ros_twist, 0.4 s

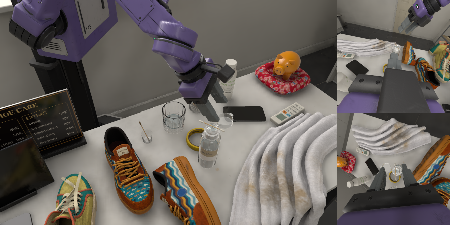R 644 -338 267, 48 16 -86, -14 -96 -25, 45. L 515 -154 273, 70 -66 -28, -68 -73 0, 0. Camera 676 -818 721, -22 67 -71, 95 30 0

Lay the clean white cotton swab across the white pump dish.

right_twist: {linear: {x: -0.062, y: -0.022, z: 0.060}, angular: {x: 0.02, y: -0.01, z: 0.17}}
right_gripper: {position: 0.050}
left_twist: {linear: {x: 0.000, y: 0.000, z: 0.000}, angular: {x: 0.00, y: 0.00, z: 0.00}}
left_gripper: {position: 0.000}
